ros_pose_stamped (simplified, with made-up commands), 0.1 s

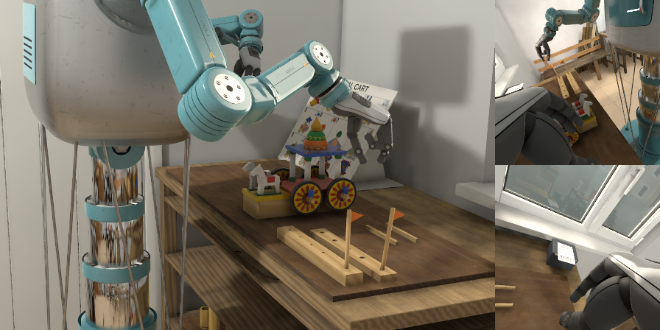R 426 -331 979, 18 10 -98, 81 -58 9, 8, tips 15 30 125, 16 63 126, 6 44 74. L 382 257 1015, -39 -5 -92, -5 100 -3, 50, tips 15 -14 124, 21 -79 125, 4 -79 125. Base. Camera -366 -1599 1307, 38 90 -23, 92 -38 2
right_pose: {position: {x: 0.4264, y: -0.3308, z: 0.9791}, orientation: {x: -0.882, y: -0.460, z: -0.103, w: 0.002}}
right_gripper: {position: 0.0083}
right_thumb: {thumb_x: 0.0155, thumb_y: 0.0300, thumb_z: 0.1245}
right_index: {index_x: 0.0155, index_y: 0.0630, index_z: 0.1258}
right_middle: {middle_x: 0.0063, middle_y: 0.0437, middle_z: 0.0742}
left_pose: {position: {x: 0.3820, y: 0.2567, z: 1.0150}, orientation: {x: 0.022, y: -0.980, z: 0.019, w: 0.197}}
left_gripper: {position: 0.0498}
left_thumb: {thumb_x: 0.0150, thumb_y: -0.0143, thumb_z: 0.1244}
left_index: {index_x: 0.0212, index_y: -0.0790, index_z: 0.1254}
left_middle: {middle_x: 0.0039, middle_y: -0.0792, middle_z: 0.1253}
base: {forward: 0.0000, left: 0.0000, turn_left: 0.000}

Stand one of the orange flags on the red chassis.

right_pose: {position: {x: 0.4254, y: -0.3475, z: 0.9752}, orientation: {x: -0.915, y: -0.388, z: -0.110, w: 0.006}}
right_thumb: {thumb_x: 0.0157, thumb_y: 0.0302, thumb_z: 0.1249}
right_index: {index_x: 0.0154, index_y: 0.0635, index_z: 0.1259}
right_middle: {middle_x: 0.0069, middle_y: 0.0435, middle_z: 0.0734}
left_pose: {position: {x: 0.3819, y: 0.2567, z: 1.0150}, orientation: {x: 0.022, y: -0.980, z: 0.019, w: 0.197}}
left_thumb: {thumb_x: 0.0151, thumb_y: -0.0141, thumb_z: 0.1243}
left_index: {index_x: 0.0211, index_y: -0.0791, index_z: 0.1253}
left_middle: {middle_x: 0.0040, middle_y: -0.0789, middle_z: 0.1253}
base: {forward: -0.0002, left: -0.0002, turn_left: 0.000}
